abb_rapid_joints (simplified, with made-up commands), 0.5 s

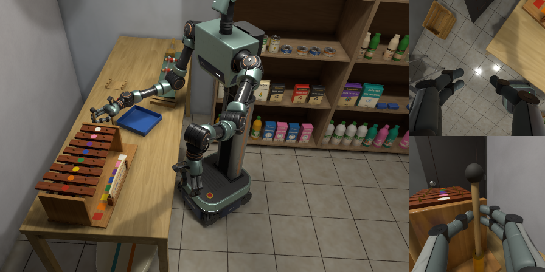R joints 17 3 74 95 -23 -2, 728 -176 173, 93 37 2, 37 -93 1, 8, tips 0 -13 145, 12 12 147, -12 12 147. L joints 62 33 57 16 -109 63, 632 546 306, 19 10 -98, -8 -99 -11, 46, tips 0 32 145, 12 -31 146, -12 -31 146. Torso joints 766. Base. Camera 1064 1160 1260, -46 -58 -67, -81 58 5
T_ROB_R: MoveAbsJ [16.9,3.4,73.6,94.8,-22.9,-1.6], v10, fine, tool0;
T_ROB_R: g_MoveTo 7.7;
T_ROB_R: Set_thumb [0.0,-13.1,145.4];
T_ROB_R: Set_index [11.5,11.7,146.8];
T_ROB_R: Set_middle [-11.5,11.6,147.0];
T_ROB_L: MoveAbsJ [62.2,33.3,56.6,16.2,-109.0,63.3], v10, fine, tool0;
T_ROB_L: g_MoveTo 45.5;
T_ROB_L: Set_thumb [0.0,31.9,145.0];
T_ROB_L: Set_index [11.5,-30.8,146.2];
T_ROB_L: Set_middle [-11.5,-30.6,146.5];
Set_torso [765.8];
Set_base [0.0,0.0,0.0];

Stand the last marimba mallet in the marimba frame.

T_ROB_R: MoveAbsJ [17.2,3.3,71.5,98.9,-23.1,-6.3], v40, fine, tool0;
T_ROB_R: g_MoveTo 14.7;
T_ROB_R: Set_thumb [0.0,-17.3,145.7];
T_ROB_R: Set_index [11.5,16.4,146.9];
T_ROB_R: Set_middle [-11.5,16.2,147.2];
T_ROB_L: Set_thumb [0.0,31.4,145.0];
T_ROB_L: Set_index [11.5,-30.4,146.2];
T_ROB_L: Set_middle [-11.5,-30.7,146.4];
